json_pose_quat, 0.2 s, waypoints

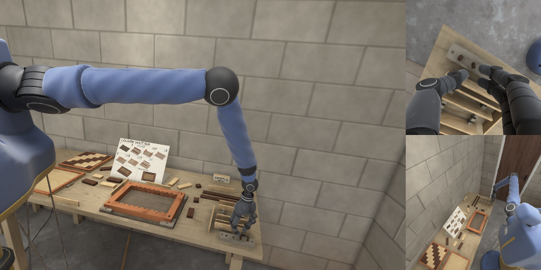R 76 -1020 72, 0 1 -100, -12 99 1, 18, tips 0 -22 177, 15 19 178, -15 19 178. Base. Camera -637 -641 790, 94 -18 -29, -16 -98 9
{"arm": {"position": [0.076, -1.020, 0.072], "rotation": [0.002, 0.061, -0.998, -0.004], "gripper": 0.018, "thumb": [0.000, -0.022, 0.177], "index": [0.015, 0.019, 0.178], "middle": [-0.015, 0.019, 0.178]}, "base": [0.000, 0.000, 0.000]}

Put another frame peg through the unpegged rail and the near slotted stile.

{"arm": {"position": [0.073, -1.023, 0.071], "rotation": [0.004, 0.057, -0.998, -0.001], "thumb": [0.000, -0.021, 0.177], "index": [0.015, 0.020, 0.178]}}
